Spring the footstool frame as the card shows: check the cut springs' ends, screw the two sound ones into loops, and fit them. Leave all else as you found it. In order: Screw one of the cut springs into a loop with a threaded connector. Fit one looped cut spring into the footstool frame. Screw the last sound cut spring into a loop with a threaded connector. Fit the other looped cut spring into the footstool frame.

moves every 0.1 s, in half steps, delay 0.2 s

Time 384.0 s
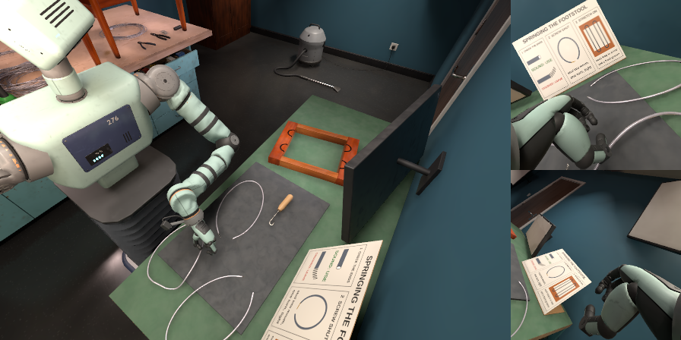C549 R404637257567574500574433500013t515522591i514557591m505537562e294610289 L459693333487595472410500543009t515476590i515445592m505464562e474655424

hold
hold
L501496502
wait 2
L476498482505494497500
L455502466509488496500
L465510473509486496500
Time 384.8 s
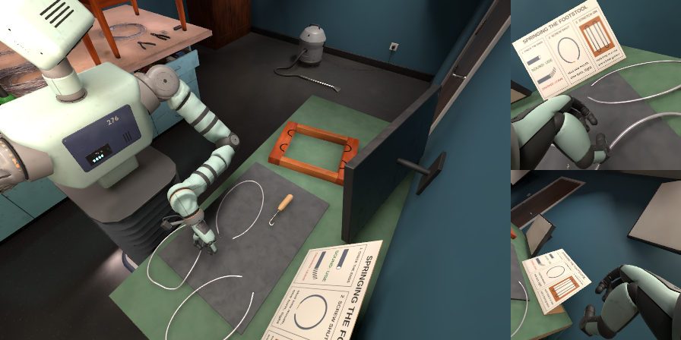C549 R404637257567574500574433500013t515522591i514557591m505537562e294610289 L459693332487595473409500542009t515476590i515445592m505464562e474654424

L484514488507488496500
L497514497e489502485
L500512502i500501500e502496492
L500510502500500500500t500499500
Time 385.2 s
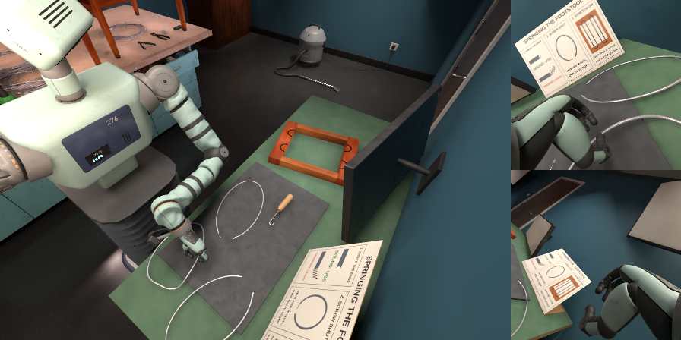C549 R403637256567574500574433500013t515522591i514557591m505537562e294610289 L452695327492597478406500534009t515476590i515445592m505464562e464660413

L498506500
hold
hold
Lt500498500i500503500
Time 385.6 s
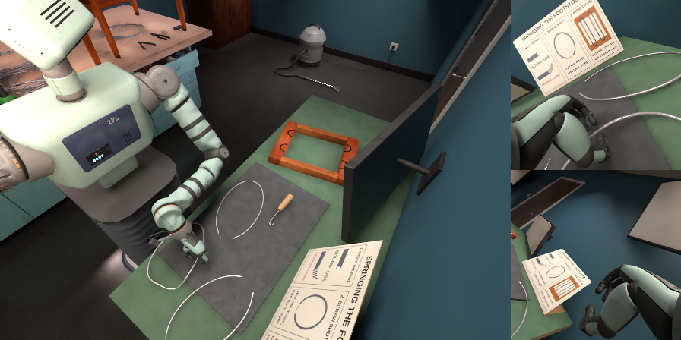C549 R404637257567574500574433500013t515522591i514557591m505537562e294610289 L452698326492597478406500534008t515475590i515446592m505464562e464659413

Lt500496500i501505500
Li501505500
Lt500497500i501505500
Li500505500
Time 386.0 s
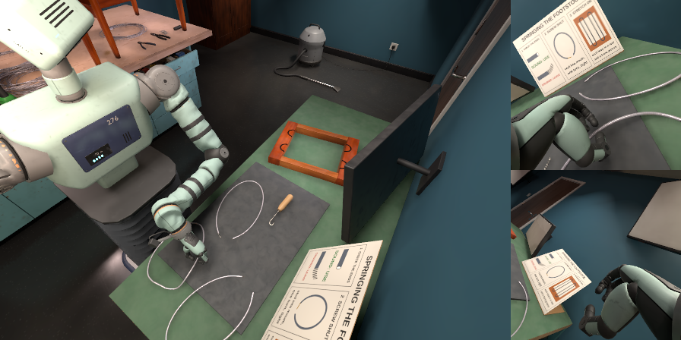C549 R404637257567574500574433500013t515522591i514557591m505537562e294610289 L452698326492597478406500534004t515473590i515449592m505464562e464659412

Lt500498500i500505500
Lt500497500i501505499
Lt500496500i501505499
Lt500496500i501505499
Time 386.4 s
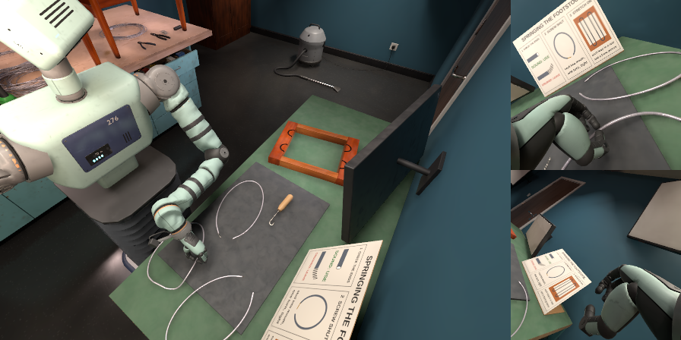C549 R404637257567574500574433500013t515522591i514557591m505537562e294610289 L452698326492597478406500534000t515470591i516455592m505464562e464659413

Lt500495499
Lt500499499i500502499
Lt501489494i502510493m500500499
Lt503481487i504518485m500500498
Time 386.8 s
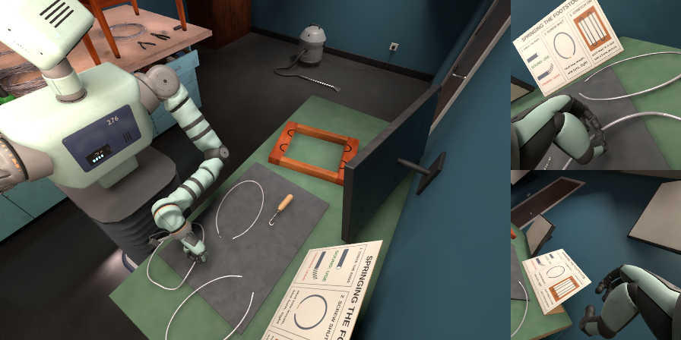C549 R404637257567574500574433500013t515522591i514557591m505537562e294610289 L452698326492597478406500534000t515469592i516457593m505464562e464659413

Lt504475481i506522479m500500497
Lm500500497
Lm500500497
Lm500500497
L500494502i506522479
L500484502t504475480m500500497
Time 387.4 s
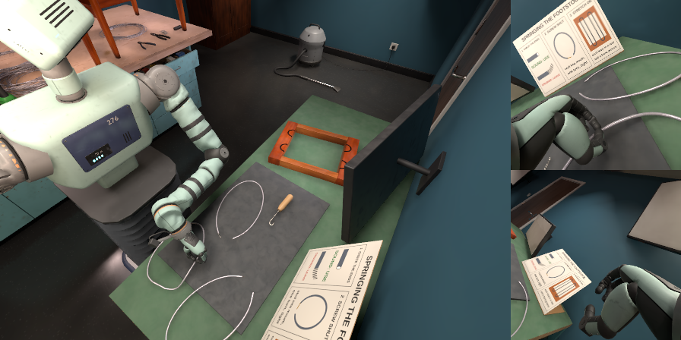C549 R404637257567574500574433500013t515522591i514557591m505537562e294610289 L452698326492597478406500534000t515468591i516457592m505464558e464659413

L500472502i506522478
L501466502m500500498
L501460502500500498500m500499498
L506444499498496491500e495498486
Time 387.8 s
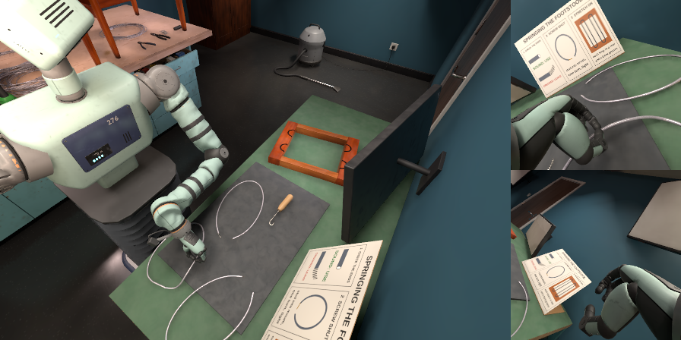C549 R404637257567574500574433500013t515522591i514557591m505537562e294610289 L452695326492597478406500534000t515468592i516457593m505464555e464659412

L511428497495494486500e491498479
L512420495496492485500m500499499e485500476
R505498505500500502500 L511420497496492483500e480500472
R537502519500500508500 L513420497496492483500e478500470
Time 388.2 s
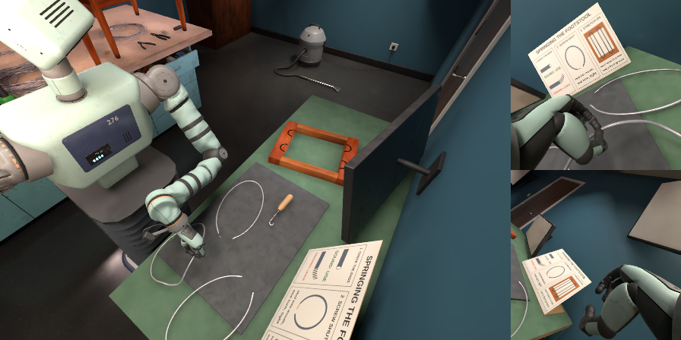C549 R404637257567574500574433500013t515522591i514557591m505537562e294610289 L454683326498597477405506532000t515468592i516457593m505463553e463659410

R572508536501502513500 L514420495496492483500e479498468
R587512542501502515500 L515420496496492483500e479494466
R585512541501502515500 L514424495496492483500
R564508532499502512500 L509440498495494486500
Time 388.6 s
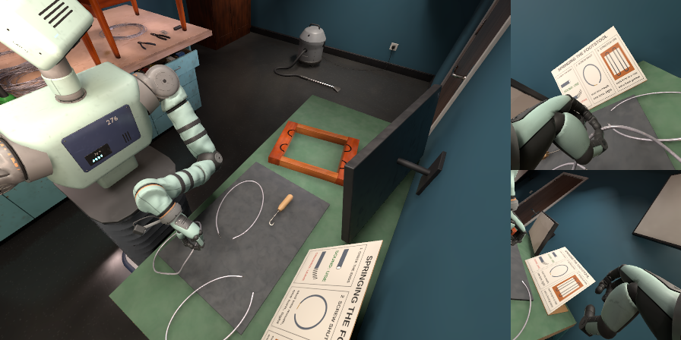C549 R412638260563578500578437499013t515522591i514557591m505537562e300605283 L457665324512596474405519526000t515468592i516457593m505462552e458659404

R543504525498500510500 L506454499496496491500
R538502522498500508500 L504458501498496491500
R538502520500502508500 L504460501498496491500
R540502520500502508500 L508462502498496491500
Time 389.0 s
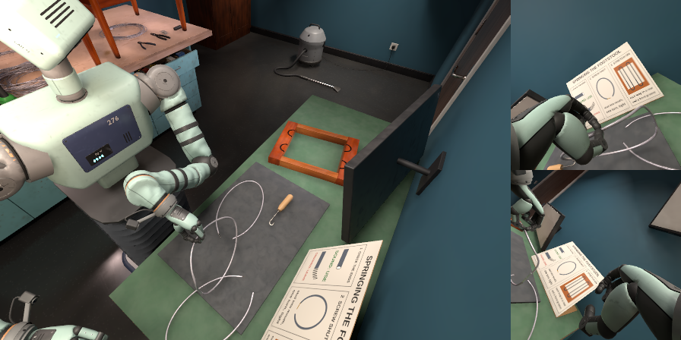C549 R427642267555583500583445499013t515522591i514557591m505537562e315593272 L461652323522593472406529521000t515468592i516457593m505462552e454658398

R544502523500502508500 L512464503497496489500e512486486
R546504523500502508500e553502478 L513464505497496489500e517484488
R551506527500500510500t499496500i499503500e557514479 L517462508498496491500
R563510538499500512500e576516475 L525460516496496491500e509494498
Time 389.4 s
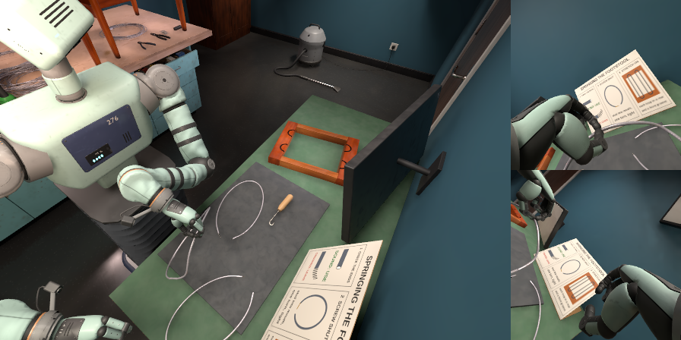C549 R436643271550586499586450497013t515522591i514557591m505537562e327588267 L463644323530591472408536517000t515468592i516457593m505462552e454656394

R573514547501502513500i499503500 L537462525497496489500e514498510
R578514550501502513500t499493500i499507500 L549470537498496489500e529498524
R580514550499502512500t500497500i500504500 L557480547498496491500e546496538
R578516552499502512500t498492500i499508500 L561488552496496491500
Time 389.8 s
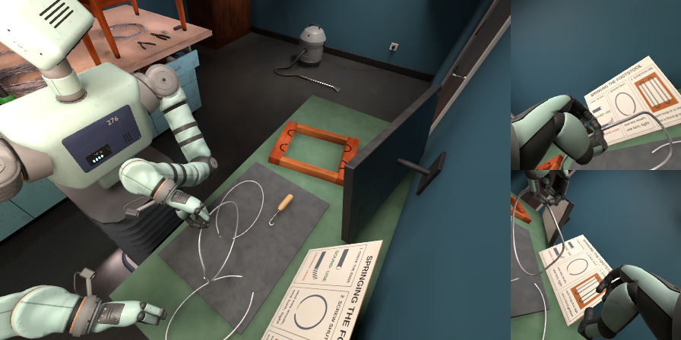C549 R450647278543590499590457496018t514518591i514560591m505537562e343592262 L469636326538588471411543514000t514468592i516457593m505462552e456655394

R578516552499502512500t500497500i500502500 L563492552498496491500
R578514550500502510500t499493502i499507503 L563492554498496491500
R576514549502502511500t500497500i499503500 L563492554498496491500
R576516551502502511500t500493506i500508507 L563492554498496491500
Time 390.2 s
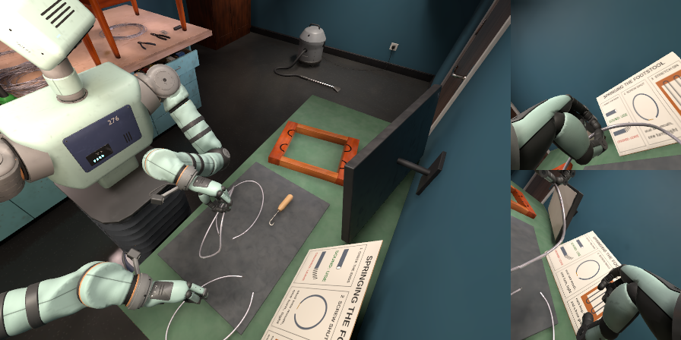C549 R467651289533594499594467496028t513512591i513567591m505537562e367596261 L483633336544585471413549510000t514468592i516457593m505462552e467654405

R578516552500502510500t500495504i500504504e602506539 L564494557498494491500
R578516550500502510500t500492509i500508510 L563494554498494491500
R568512543500502508500t500490509i500508508 L554492548498496493500
R535504525t501487507i500513505 L528494527
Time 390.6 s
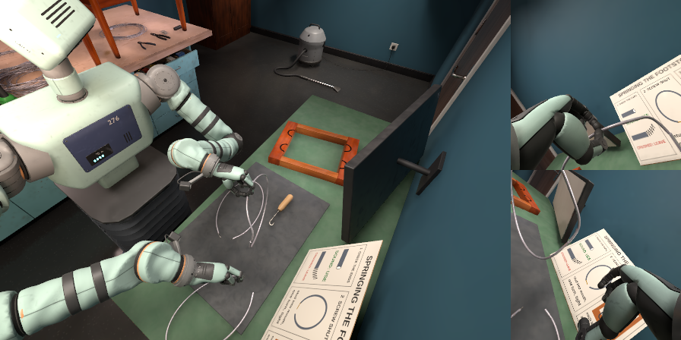C549 R485656300524597499597476495038t513505595i512575597m505537562e389598267 L498632348551581471417555507000t514468592i516457593m505462552e478650421

Rt502490502
R497496497t500495499
Rt499498499
L498496500
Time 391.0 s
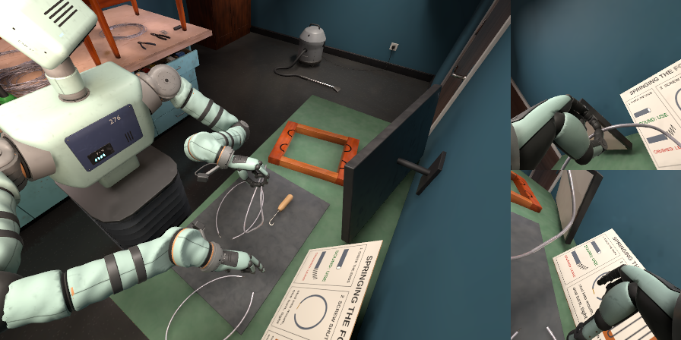C549 R494658307520598498598480494058t514492604i512588604m505537562e399598273 L506631355553579471418557505000t514468592i516457593m505462552e482646431

R500498502500500500500
R500496500t500499500
hold
hold
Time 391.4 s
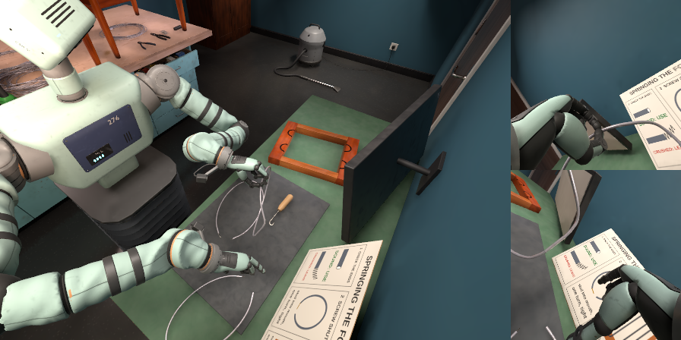C549 R494658306520598498598480494060t513490603i512589604m505537562e399599273 L505631354554579471418557505000t514468592i516457593m505462552e482646430

hold
R498498500
Ri501500500
Ri502500500m500500507
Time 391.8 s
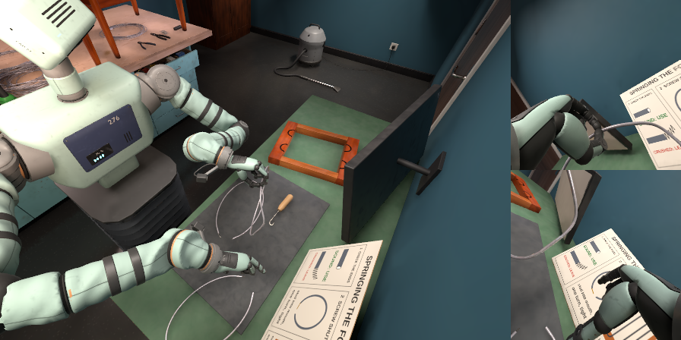C549 R494658306520598498598480494061t513489603i512589604m505537562e399598273 L505631354554579471418557505000t514468592i516457593m505462552e482646430

Ri503500500m499508525
Ri504500500m498532539
Rm498551534
Rm499540519
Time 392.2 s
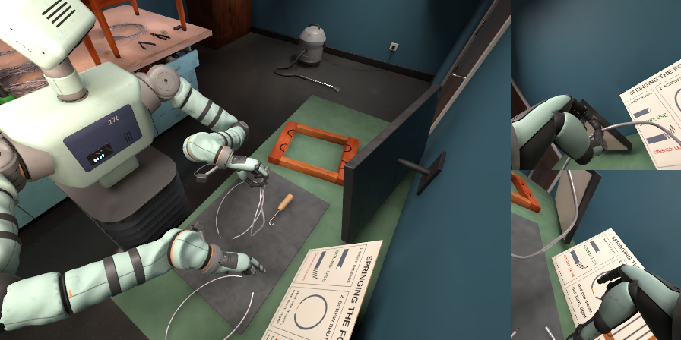C549 R494658306520598499598480494061t513489603i514589604m505536571e399599273 L505631354554579471418557505000t514468592i516457593m505462552e482646430

Rm500524503
Rm500511500
hold
hold
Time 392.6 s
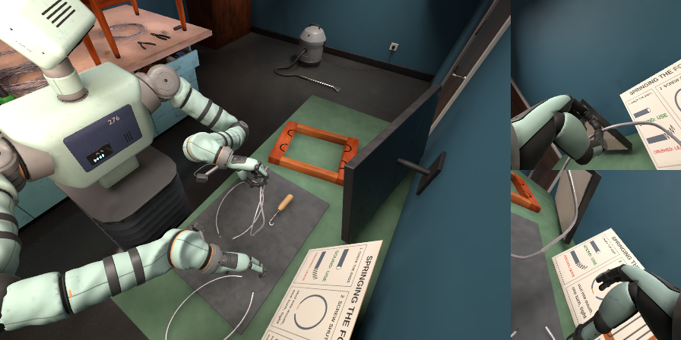C549 R494658306520598499598480494081t513489603i517589604m503583606e399599273 L505631354554579471418557505000t514468592i516457593m505462552e482646430

hold
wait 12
B498505499
B495515496
B491526492
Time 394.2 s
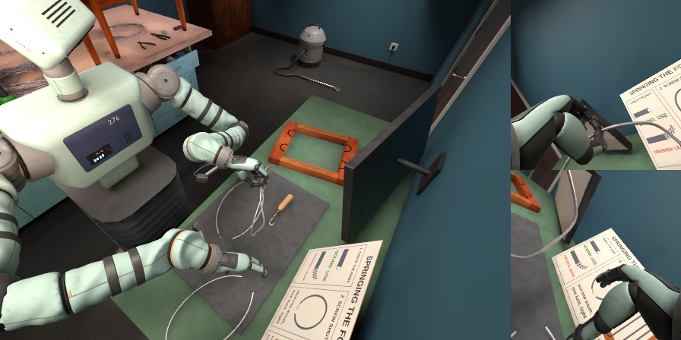C549 R494658306520598499598480494081t513489603i517589604m503590606e399599273 L505631354554579471418557505000t514468592i516457593m505462552e482646430

B487537489
B484547487
B482553485
B480557484
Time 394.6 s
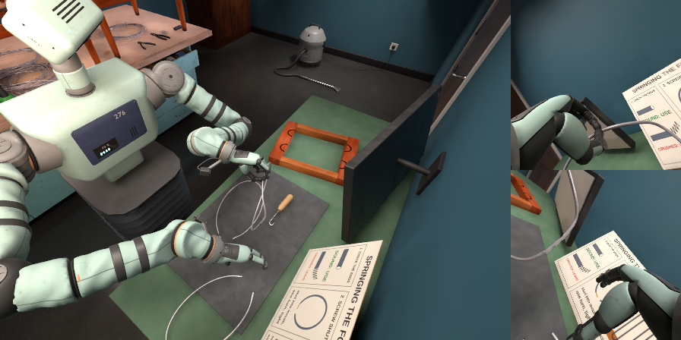C549 R495658313520598498598480492081t513489603i517589604m503590606e400598284 L507631362553579470418557507000t514468592i516457593m505462552e486646440

B480558484
B481556484
B482551485
B485544487
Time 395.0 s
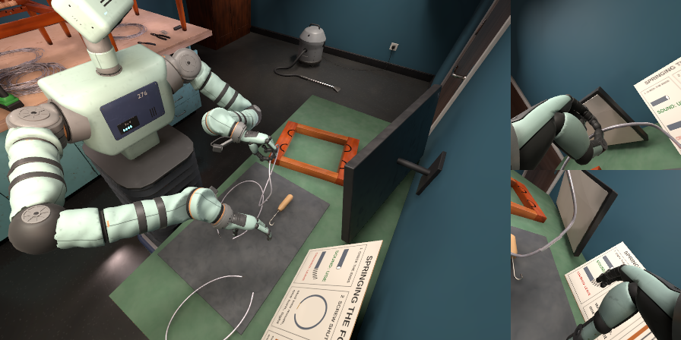C549 R499658334520598497597480487081t513489603i517589604m503590606e402599308 L513631382551579467419557511000t514468592i516457593m505462552e496646459

B488536490
B491525493
B495513496
B498505499
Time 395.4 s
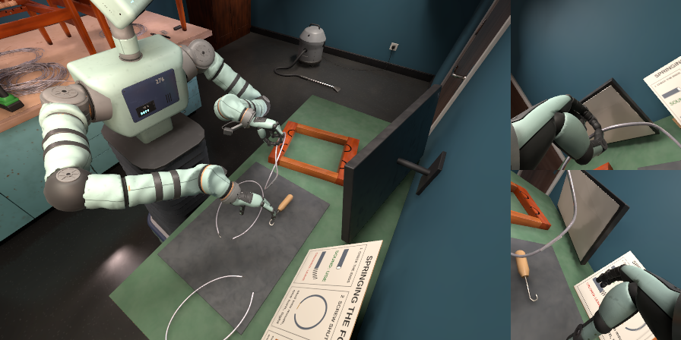C549 R503658350520598496597480483081t513489603i517589604m503590606e405599328 L519631397550579465419557514000t514468592i516457593m505462552e505646474

B498503499
B498504499
hold
hold
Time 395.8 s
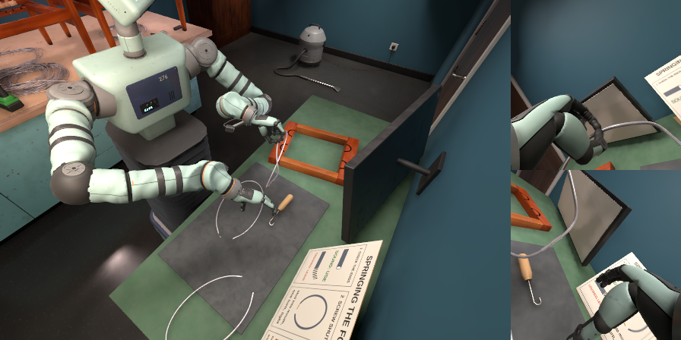C549 R503659352520598496596480482081t513489603i517589604m503590606e405599332 L520631399550579465419557515000t514468592i516457593m505462552e506646478

B499501499
B499502499
B499503499
B498504498
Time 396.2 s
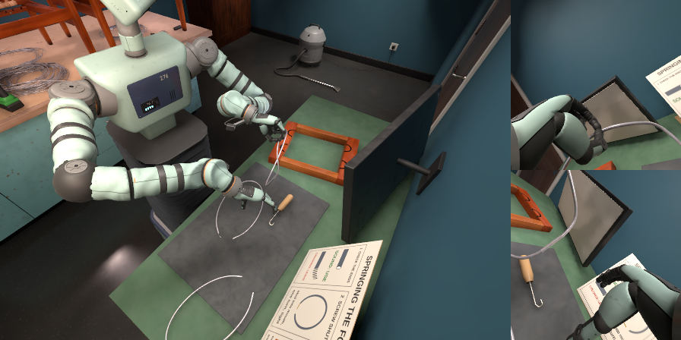C549 R503658354520598496596480482081t513489603i517589604m503590606e405599333 L520631401550579464419557515000t514468592i516457593m505462552e507646479

B497505498
B497506498
B497507498
B497507498
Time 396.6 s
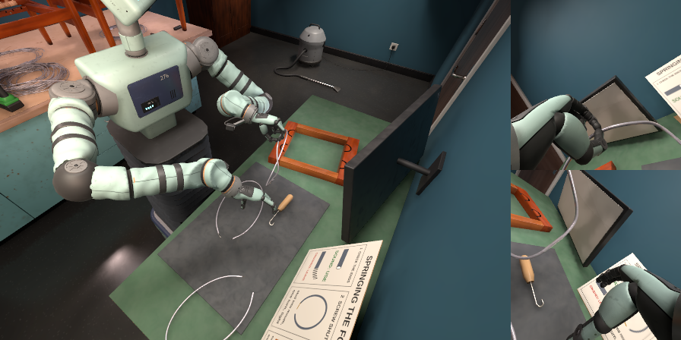C549 R503658355520598496596480482081t513489603i517589604m503590606e405599335 L520631402549579464419557515000t514468592i516457593m505462552e507646480

B496507498
B496508497
B496509497
B495509497
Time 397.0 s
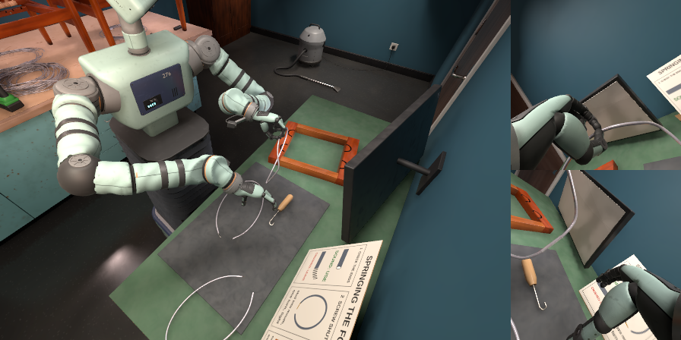C549 R503658357520598496596480481081t513489603i517589604m503590606e405599338 L521631404549579464419557516000t514468592i516457593m505462552e508646483

B495509497
B495509497
B495509497
B496509497
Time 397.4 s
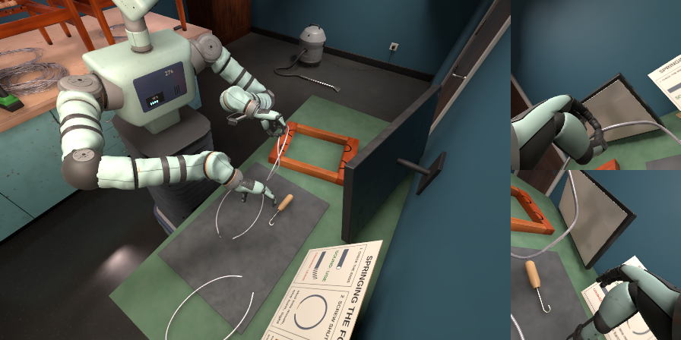C549 R504658361520598496596480480081t513489603i517589604m503590606e405599342 L522631407549579463420557516000t514468592i516457593m505462552e510646486

B496509498
B495509498
B495509497
B496509497
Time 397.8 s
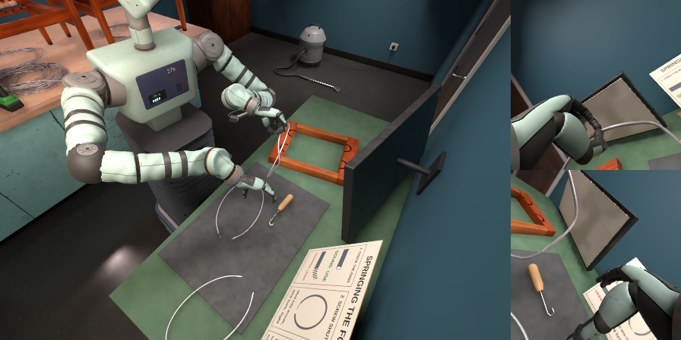C549 R504658364520598496596480479081t513489603i517589604m503590606e406599346 L522631411549579463420557517000t514468592i516457593m505462552e511646489

B496508497
B496507498
B497507498
B498506498
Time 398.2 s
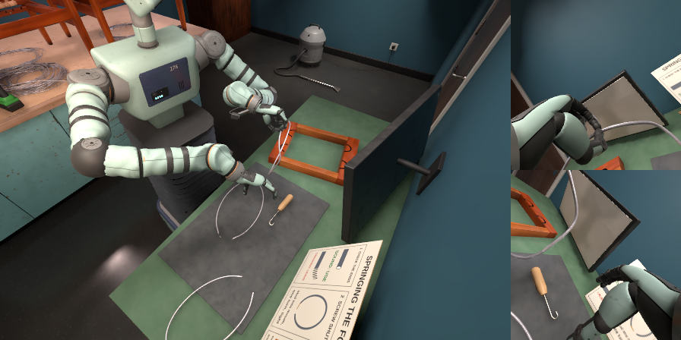C549 R504658368520598495596480479081t513489603i517589604m503590606e406599351 L523631414548579463420557518000t514468592i516457593m505462552e513646492

B498505498
B497504499
B498504499
hold
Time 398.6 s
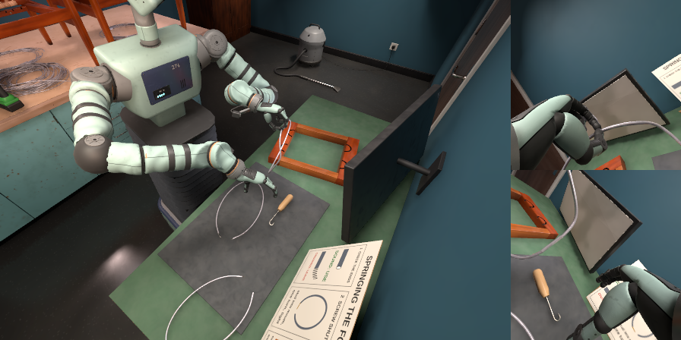C549 R505658370520598495595480478081t513489603i517589604m503590606e406599353 L524631416548579462420557518000t514468592i516457593m505462552e514646495

B499502499
hold
hold
hold
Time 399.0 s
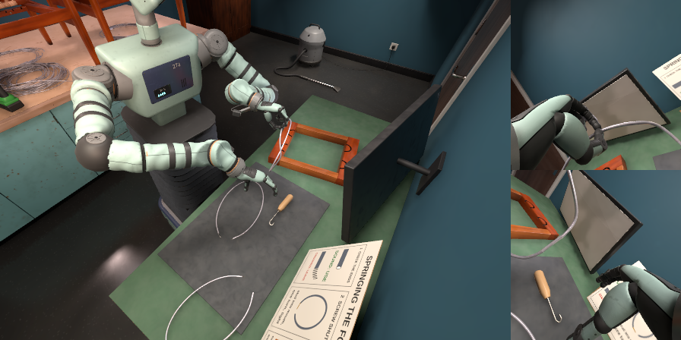C549 R505658371520598495595480478081t513489603i517589604m503590606e406599355 L524631417548579462420557519000t514468592i516457593m505462552e514646496

hold
B499501500
hold
B499502499
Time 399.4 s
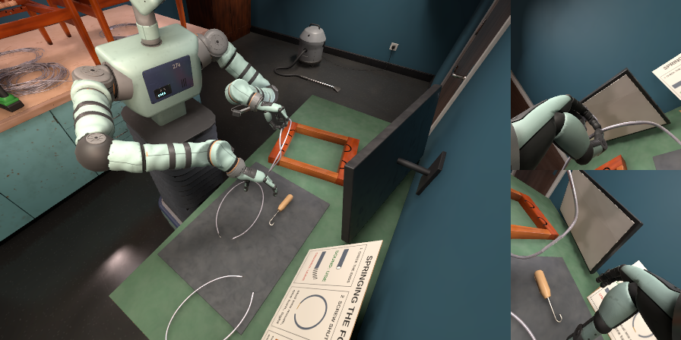C549 R505658371520598495595480478081t513489603i517589604m503590606e406599355 L524631417548579462420557518000t514468592i516457593m505462552e514646496

hold
B499502499
B499503499
B499503499
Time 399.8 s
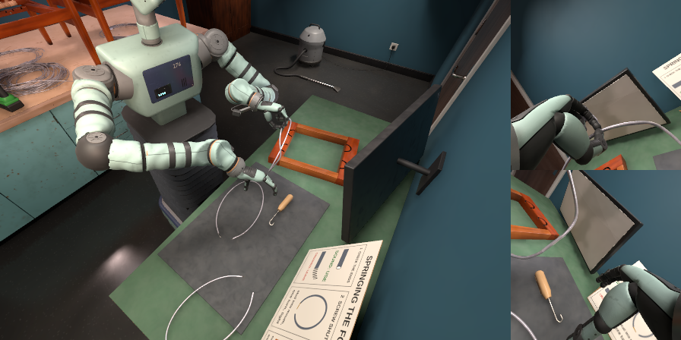C549 R505658372520598495595480478081t513489603i517589604m503590606e406599356 L524631418548579462420557519000t514468592i516457593m505462552e514646496

B498503499
B498503499
B498503499
B498504499
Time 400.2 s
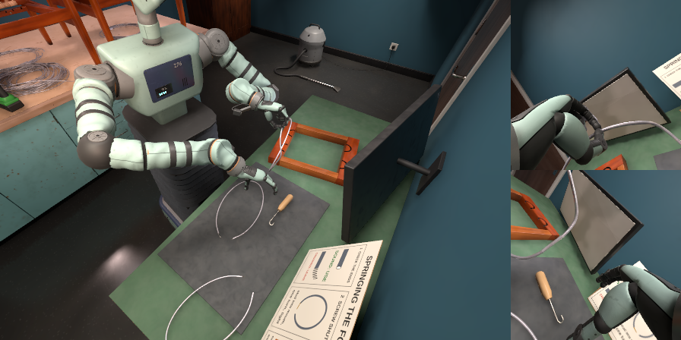C549 R505658372520598495595480477081t513489603i517589604m503590606e406599357 L525631418548579462420557519000t514468592i516457593m505462552e515646497

B498504499
B498504499
B498504499
B498504499
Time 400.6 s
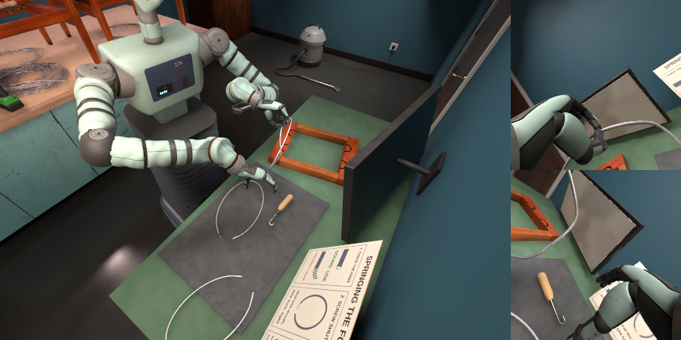C549 R505658374520598495595480477081t513489603i517589604m503590606e406599359 L525631420548579462420557519000t514468592i516457593m505462552e516646499

B498505499
B498505498
B498504498
B497505499
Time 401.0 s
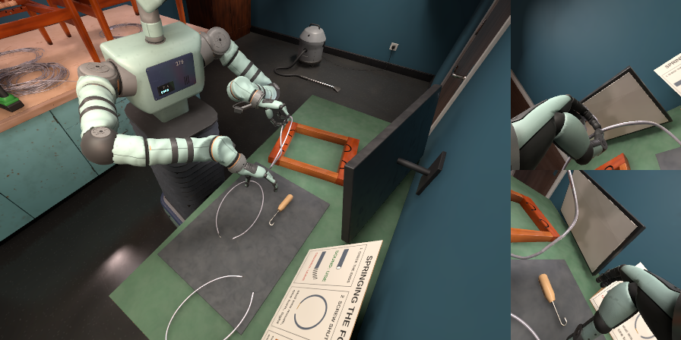C549 R505658376520598495595480477081t513489603i517589604m503590606e407599361 L525631421548579462420557519000t514468592i516457593m505462552e516646500

B497505499
B498505498
B498505498
B498504498
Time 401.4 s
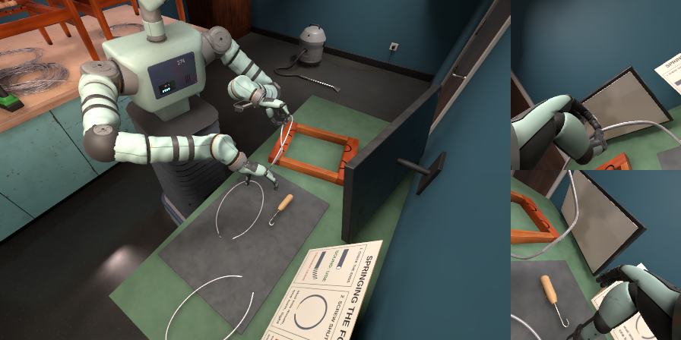C549 R506658377520598495595480476081t513489603i517589604m503590606e407599363 L526631423547579461420557520000t514468592i516457593m505462552e517646502

B498504499
B497505499
B497505498
B498504498
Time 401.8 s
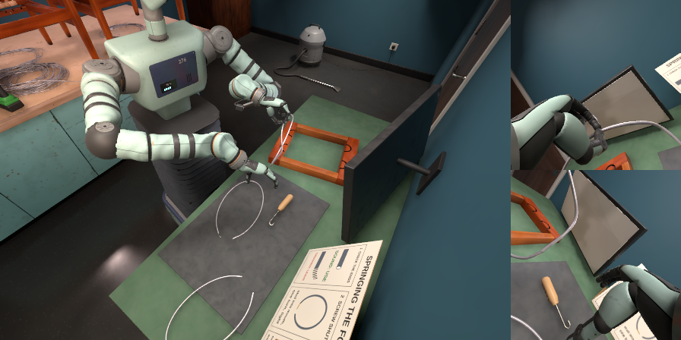C549 R506658379520598495595480476081t513489603i517589604m503590606e407599365 L526631425547579461420557520000t514468592i516457593m505462552e518646504

B498504499
B498504499
B498504499
B498504499
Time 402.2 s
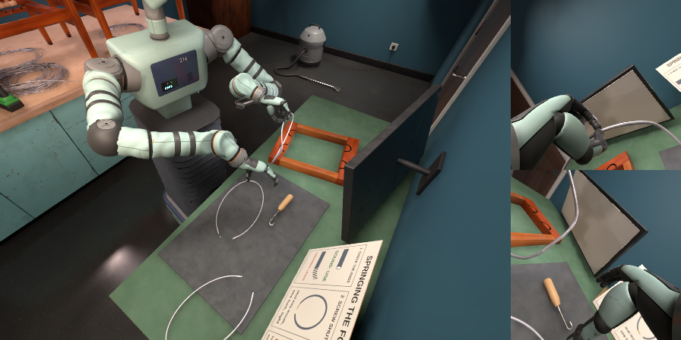C549 R506658381520598495595480475081t513489603i517589604m503590606e407599367 L527631427547579461421557521000t514468592i516457593m505462552e519646505

B498503499
B498503499
B499503499
B499503499
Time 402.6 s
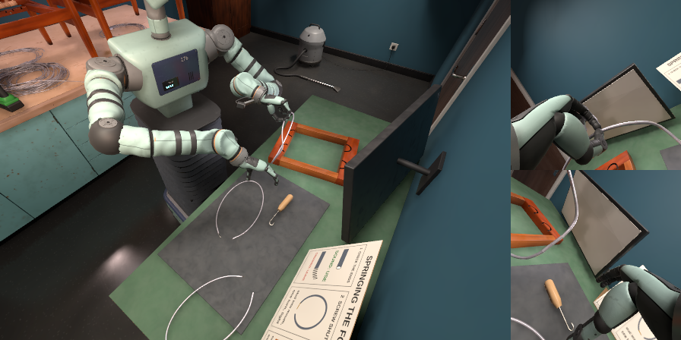C549 R506658382519598495595480475081t513489603i517589604m503590606e407599369 L527631428547579461421557521000t514468592i516457593m505462552e519646507

B499503499
hold
B499502499
hold
